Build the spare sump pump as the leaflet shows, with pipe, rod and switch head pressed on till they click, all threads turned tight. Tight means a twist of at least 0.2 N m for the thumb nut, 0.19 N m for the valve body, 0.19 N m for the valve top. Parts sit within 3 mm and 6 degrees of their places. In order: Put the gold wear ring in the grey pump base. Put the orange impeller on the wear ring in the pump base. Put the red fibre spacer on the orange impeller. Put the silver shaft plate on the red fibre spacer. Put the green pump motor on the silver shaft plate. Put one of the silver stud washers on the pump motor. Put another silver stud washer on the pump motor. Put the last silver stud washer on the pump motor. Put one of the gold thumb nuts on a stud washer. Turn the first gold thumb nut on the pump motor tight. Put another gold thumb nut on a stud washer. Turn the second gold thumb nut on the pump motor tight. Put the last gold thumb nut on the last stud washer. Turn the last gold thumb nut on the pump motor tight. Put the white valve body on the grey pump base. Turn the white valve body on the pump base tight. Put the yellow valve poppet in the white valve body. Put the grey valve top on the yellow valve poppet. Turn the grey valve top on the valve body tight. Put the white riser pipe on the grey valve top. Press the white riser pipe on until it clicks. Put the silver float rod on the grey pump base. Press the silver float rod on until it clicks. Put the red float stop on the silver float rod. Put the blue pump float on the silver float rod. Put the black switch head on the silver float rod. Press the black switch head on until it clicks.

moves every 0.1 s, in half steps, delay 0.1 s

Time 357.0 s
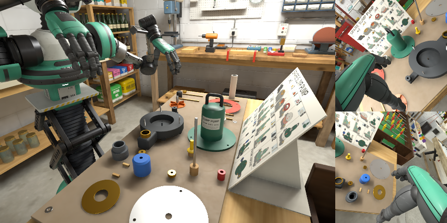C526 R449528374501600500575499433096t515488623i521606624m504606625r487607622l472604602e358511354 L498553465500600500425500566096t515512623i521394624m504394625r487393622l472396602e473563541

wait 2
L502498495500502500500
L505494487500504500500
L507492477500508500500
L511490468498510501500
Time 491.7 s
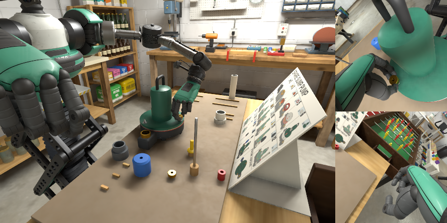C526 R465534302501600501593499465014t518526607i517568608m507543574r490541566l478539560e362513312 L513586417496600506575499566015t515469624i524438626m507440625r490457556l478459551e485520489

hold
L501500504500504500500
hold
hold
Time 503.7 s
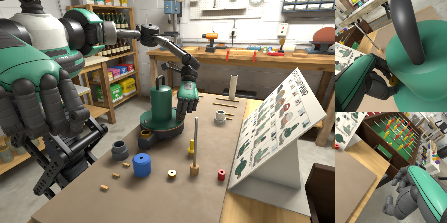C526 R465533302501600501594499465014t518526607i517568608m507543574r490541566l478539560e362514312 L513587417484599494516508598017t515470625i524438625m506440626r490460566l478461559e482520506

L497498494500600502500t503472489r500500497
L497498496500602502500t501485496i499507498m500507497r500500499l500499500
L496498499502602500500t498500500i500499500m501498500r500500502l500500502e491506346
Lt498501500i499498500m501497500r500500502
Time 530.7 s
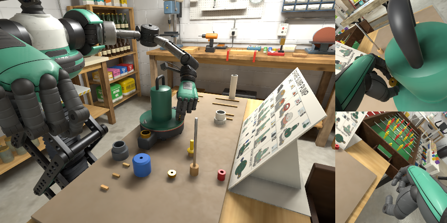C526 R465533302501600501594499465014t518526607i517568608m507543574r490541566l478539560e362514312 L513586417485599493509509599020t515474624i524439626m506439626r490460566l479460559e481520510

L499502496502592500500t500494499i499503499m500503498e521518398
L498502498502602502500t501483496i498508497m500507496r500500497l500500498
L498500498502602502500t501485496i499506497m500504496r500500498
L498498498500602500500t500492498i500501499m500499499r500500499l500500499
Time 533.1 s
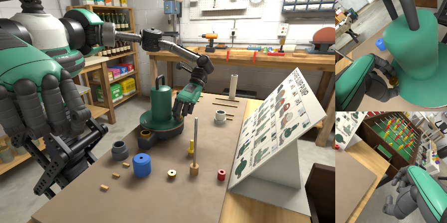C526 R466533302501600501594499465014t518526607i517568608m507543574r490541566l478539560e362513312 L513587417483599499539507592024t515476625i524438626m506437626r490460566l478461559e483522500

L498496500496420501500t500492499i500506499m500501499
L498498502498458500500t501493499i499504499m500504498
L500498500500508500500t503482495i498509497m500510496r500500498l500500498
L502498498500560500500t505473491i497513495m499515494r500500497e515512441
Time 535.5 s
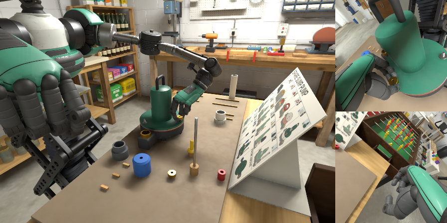C526 R465534302501600501594499465014t518526607i517568608m507543574r490541566l478539560e362513312 L512587417485598510590509543015t518470625i524441625m506440625r490460560l479461554e483525471

Lm499514494r500499497l500499498
L498496500500502498500
hold
Lt498473490i497513495m500512494r499499499l500499499
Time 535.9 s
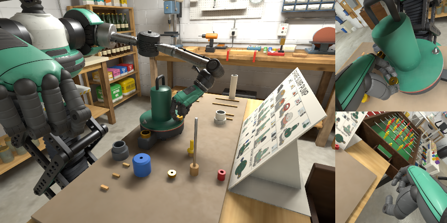C526 R466533302501600500594499465014t518526607i517568608m507543574r490541566l478539560e362513312 L512587417486598511592509539014t518471625i525441625m505441626r491459557l479460552e482525470

Lt499471488i497514495m500513493
Lt499485496i498507498m500507497
Lt501500500i500501500m499500500r501501500l500501501
L500498500t500501500i500499500m500499500
Lt500501500i500498500m500498500
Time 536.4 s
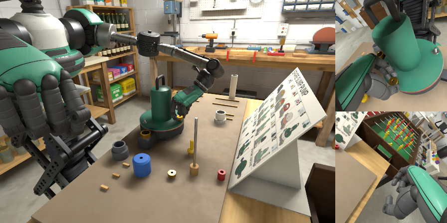C526 R465534302501600501594499465014t518526607i517568608m507543574r490541566l478539560e362513312 L512587417486598511592509539017t518473625i525441626m505440626r490459557l478459552e482525470

Lt500501500i500498500m500498500
Lt500502500i500497500m500497500
Lt499504499i500494499m500494499r500501502l501500502
Lt498502499m501495499r499499505l501501504
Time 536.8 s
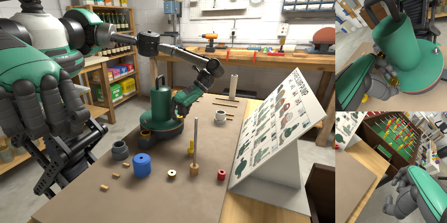C526 R465534302501600501594499465014t518526607i517568608m507543574r490541566l478539560e362513312 L512587417486598511592509539024t518475625i525437626m505436626r491460557l478460553e482525469

Lt498499500i499496500m501497500r499500505l500501503
Lt498498500r499500504
L500500500500478500500t499498500r500501503l500500502e509492533
L500500502500438500500r500500502
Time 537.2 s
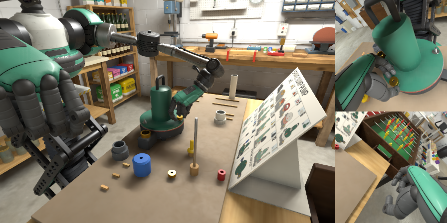C526 R465534302501600501594499465014t518526607i517568608m507543574r490541566l478539560e362513312 L512587416486598510589508544027t515475625i524433626m506433626r490460563l478461556e483524472

L503500504500410500500r500500502
L503498506498400500500r500500502l500500502e501490643
L499498504498398498500t500495500i500506500m500505500r500500502l500500502
L498496502498396498500
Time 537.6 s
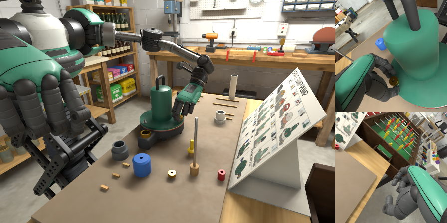C526 R466534302501600501594499465014t518526607i517568608m507543574r490541566l478539560e362513312 L513587417483599501548507587026t515474624i524433626m506433626r490460565l478461558e484523493

L498496500496418501500t500495500i500506500m500506500e479478590
L498496500496458501500t500501500i500506500m500506500
L500498498498510500500i500501500m500506500
L500500498500562500500t502491498i499504498m500503498
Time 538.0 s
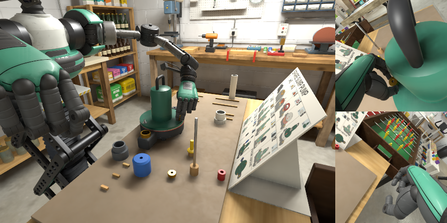C526 R465533302501600501594499465014t518526607i517568608m507543574r490541566l478539560e362514312 L513586417484599493509508599019t514474625i524439626m506440626r490460566l478461559e481520510

L500502498502592500500t502479494i498508497m500506496r500500498l501500498e521520398
L497500496500602502500t502471490i498513495m500510494r500500497
L497498496500602502500t501487496i499506498m500505498r500500499l500500499
L495500497502602500500t500503500i500500501m500500501r500500502l499500501
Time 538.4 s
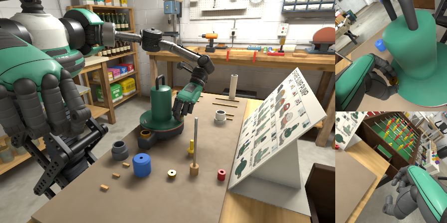C526 R466534302501600500594499465014t518526607i517568608m507543574r490541566l478539560e362513312 L513587417483598505572509569015t516470624i524439625m506440625r490460564l479461557e484524485

L496498499502558500500t500504500i500499500m500499501r500500502
L498498500502476500500t499504501i500498500m500498501e505492534
L503500504500420498500t499502500i500497499m500497500
L501500508498400498500t499502500i500496500m500497500e503488643
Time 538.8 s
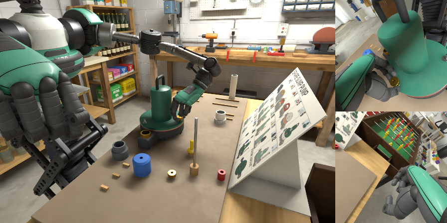C526 R465534301501600501594499465014t518526607i517568608m507543574r490541566l478539560e362513312 L513587416484598505571508570023t515476625i524437626m506438626r490460566l478461559e484524486

L501498506498396500500t500496499i499506500m500507499l501500501e490484637
L500498502498396500500t500497500i499505500m500506499
L500496500498418500500i500506500m500501499
L498496502498458500500t500496499i500502499m500503498
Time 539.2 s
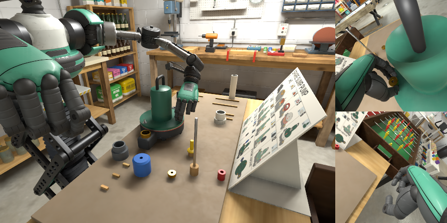C526 R465534302501600501594499465014t518526607i517568608m507543574r490541566l478539560e362514312 L513587416484599494509508599019t515474625i524440626m506439626r490460566l479461560e481521510

L500498502498508500500t501485496i499506497m500508496r500499498l500500498
L502500500500560500500t503475492i498511496m499513495r500500497l501500497e515512441
L501500496500592500500t503472490i497514495m499516493
L499498496500600500500i497514495r500500497l501499497
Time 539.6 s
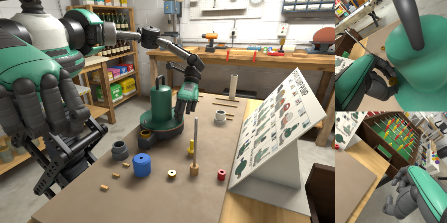C526 R465533302501600500594499465014t518526607i517568608m507543574r490541566l478539560e362514312 L513587417483598499542509590015t517471624i524441625m506440625r490460563l479461557e483523500

L497498496500602500500t500487496i498507497m500507497r500500499l500500499
L498500498502602500500t499500500i500499500m500499500r500500501l500500501e493502345
L498498498t498501500m500498500
L500498500502476500500t498501500i500498500m500497500
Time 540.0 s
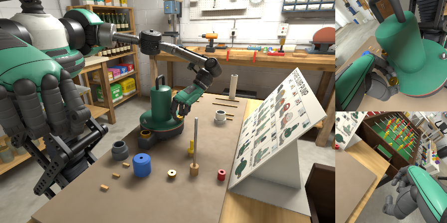C526 R465534302501600501594499465014t518526607i517568608m507543574r490541566l478539560e362513312 L512587416485598509587509548019t517474625i524440626m506440625r490460563l479461557e483524475

L503500504500420498500t498501499i500498499m500497500l500500501
L503500508500402498500t499501499i500497499m500496500e501490641
L501498506500398500500t500498500i499500500m500505500r500500502l500500502e490482633
L498498502498396500500t500500501i500498501m500505500
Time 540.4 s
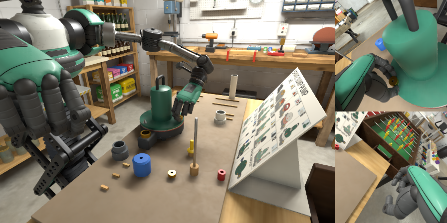C526 R465533302501600501594499465014t518526607i517568608m507543574r490541566l478539560e362514312 L513587417483599499540507591023t515475624i524437625m506436626r490460564l479461558e483522500

L498496500496418499500m500503500
L498498500498458500500t500491498i500503499m500504497r500499500l501500500
L500500500500508500500t502479494i499509497m500508495r500500497l500500497
L502500498500560500500t502476492i498511496m500510494l501500497e515512441
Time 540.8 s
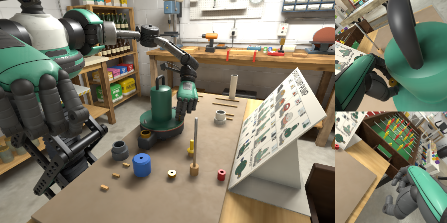C526 R465533302501600501594499465014t518526607i517568608m507543574r490541566l478539560e362514312 L513587417484599494509508599017t515472624i524439625m506439625r490460565l479461559e481521510

L501500496500592500500t501483495i499506498m500509496r500500497
L499498494500602500500t500482494i498507498m499510496r500500497l501499498
L497498496500602500500t499491497i499504499m500505498r500500499l500500499e507510359
L497500496502602500500t499500500i500501500m500499500r500500501l499500501
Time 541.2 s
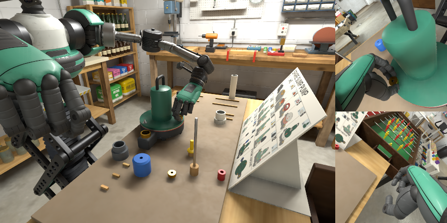C526 R465534302501600500594499465014t518526607i517568608m507543574r490541566l478539560e362514312 L513587417483599505572509569016t518471624i523439625m506440625r491460561l479460555e484524486

L497498496502558500500t499501500i501499500
L500498500502478500500t499501500i500498500m500498500l500500501
L503500504500420500500t498500499m500497500e511492616
L501500508500400500500
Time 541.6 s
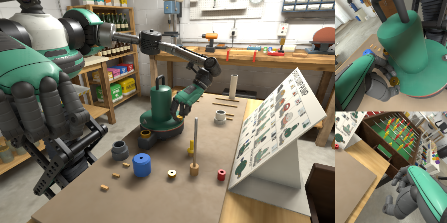C526 R465534301501600501594499465014t518526607i517568608m507543574r490541566l478539560e362514312 L513587416483599505570508571021t516474624i524437625m506437625r491460563l478460557e484524486

L499498506500398500500t499499500i500503500m500504500r500500503l500501503
L498498502498398498500t499501501m500503501e480478620
L498498500498418498500m500504501
L498498502498458500500t500496499i500501500m500501499
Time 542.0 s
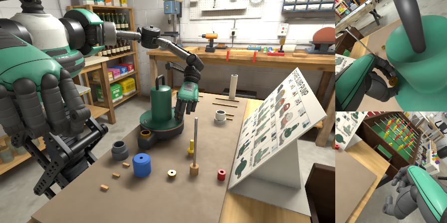C526 R465533302501600501594499465014t518526607i517568608m507543574r490541566l478539560e362513312 L513587416485599494509508599021t515475625i524439625m506439626r491460566l478461560e481520510

L500500502498510500500t501484496i499505498m500506497r499499498l501499498
L502500500500560500500t502474491i498510496m499511494r500500497
L501500496500590500500t502477492l501499497e521520400
L499500494500602500500t501477492i498511496m499512494r500500497l501500497
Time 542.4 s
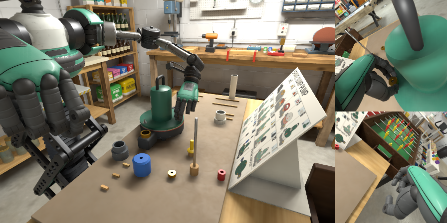C526 R465533302501600500594499465014t518526607i517568608m507543574r490541566l478539560e362513312 L513587417483599499541508591015t517470623i524440625m505439625r490460563l479460557e483523500

L499498494500604500500t500477492i498512496r500500497
L497498496502604502500l500500498
L497498496502580500500t498477491r500500497l500500498
L497498496502540500500
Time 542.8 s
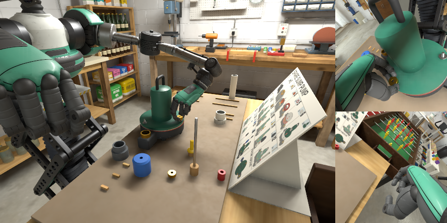C526 R465534302501600501594499465014t518526607i517568608m507543574r490541566l478539560e362513312 L512587417485598510590509543015t518470624i524440625m505441624r490460560l479460555e483525472

Lr500499497l500499498
hold
hold
Lt498488497i499506498m501505498
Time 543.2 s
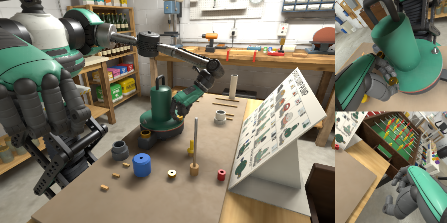C526 R465533302501600500594499465014t518526607i517568608m507543574r490541566l478539560e362513312 L512587417486598511592509538015t517470623i523440625m505441624r491459558l479459553e482525469

Lt501500500i500500501m500501500r500501501l500501501
Lt500501500i500499500m500499500
Lt500501500i500498500m499498500
Lt499501499i500498499m500497499
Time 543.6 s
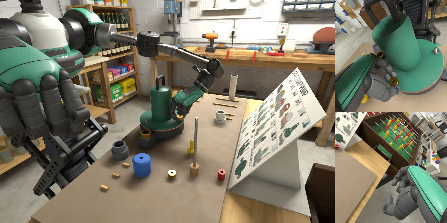C526 R465534302501600501594499465014t518526607i517568608m507543574r490541566l478539560e362513312 L512587417486598511592509538019t518473624i524439625m505439624r491460559l478460553e482525469

Li500497500m500497500
hold
Lt499501500i500499500
L500500502500478500500e510492537
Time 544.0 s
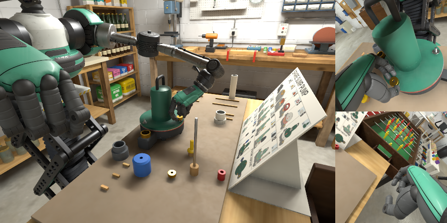C526 R465534302501600501594499465014t518526607i517568608m507543574r490541566l478539560e362513312 L512587416486598511592509538023t518474623i524436625m505437624r491460559l478460553e482525469

L502500502500438500500
L503500506500408500500t500499500
L501496506498398498500i500499500m500499500e502488649
L499498506498398498500t498496501i500503501m502503501r499500507l500501506
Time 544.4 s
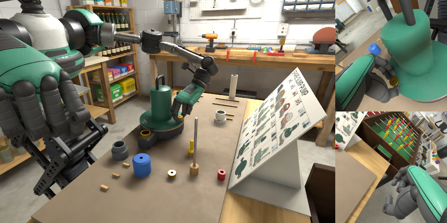C526 R466534302501600501594499465014t518526607i517568608m507543574r490541566l478539560e362513312 L513587417483599503556507583023t517475624i524436625m505436624r491460559l478460553e484523494

L499498504498398500500t498497501
L498498502496418501500t498497501i500504501m501503501e481480588
L500496500496458501500t500499500i500502500m500501500
L500500500498510500500t502488497i499505498m499505498r500499500l501499499
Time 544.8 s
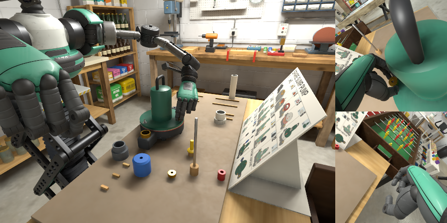C526 R465534302501600501594499465014t518526607i517568608m507543574r490541566l478539560e362514312 L513587417484598492504508600020t514474625i524439626m506438626r490460565l478461559e480520512

L500500498500560500500t503478493i498510496m499509495r500500497l501499497
L499500496502590500500e521518400
L499500496500602500500t502479493i498511496m500509496r500500497l501500497
L497498496500604500500t501477492i498512495m500509496r500500497
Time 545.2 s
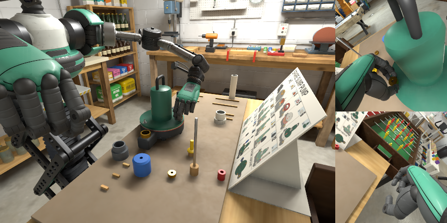C526 R466534302501600500594499465014t518526607i517568608m507543574r490541566l478539560e362514312 L513587417483599502558508581015t517470624i524440625m505440624r490460562l479460556e484524493

L497498496502602500500t500475491i498513495m500510496l501499498
L497498496502580502500t500474490i498514495r500500497l500500498
L496496499502540502500l500500498
Lt499474490i497513495r500499497l500500498
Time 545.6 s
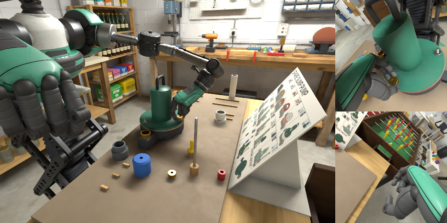C526 R465534302501600501594499465014t518526607i517568608m507543574r490541566l478539560e362514312 L512587417485598510591509540015t518470624i524440625m506441624r490460560l479460554e483525472

hold
hold
Lt500486496i499506498m500505498
L498498498t501500500i501500500m500501500r500501501l500500501
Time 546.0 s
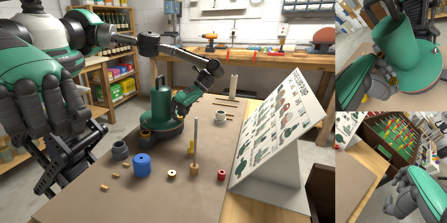C526 R466534302501600501594499465014t518526607i517568608m507543574r490541566l478539560e362514312 L512587417486598511592509538015t517471624i524440625m505441624r490459557l479460552e482525470

Lt501501500i501499500m500499500
Lt500501500i500498500m500498500
Lt499501500i500498500m500497500
Li500497500m500497500
Lt500502499i500497500m500497500
